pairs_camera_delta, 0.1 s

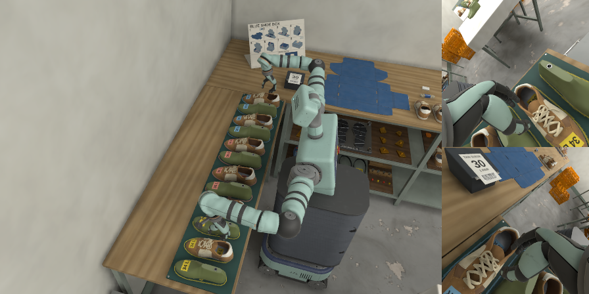R 280 -356 2066, -35 58 73, 89 45 8, 37, tips 13 15 105, 18 64 105, 4 64 105. L -21 355 1365, -35 57 74, -89 -45 -8, 37, tips 13 -14 105, 18 -64 105, 3 -64 105. Base. Camera 1348, 1 -70 -72

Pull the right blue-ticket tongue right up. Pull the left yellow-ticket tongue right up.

R: position x=+3 y=-7 z=+7 rotation rx=+0.3 ry=-0.7 rz=+0.7 grip=-1 thumb thumb_x=+0 thumb_y=+0 thumb_z=+0 index index_x=+0 index_y=+0 index_z=+0 middle middle_x=+0 middle_y=-1 middle_z=+0 | L: position x=-3 y=+9 z=-7 rotation rx=-0.1 ry=-1.0 rz=+0.8 grip=+1 thumb thumb_x=+0 thumb_y=+0 thumb_z=+0 index index_x=+0 index_y=+0 index_z=+0 middle middle_x=+0 middle_y=+0 middle_z=+1 | base forward=+0 left=+0 turn_left=+0.0
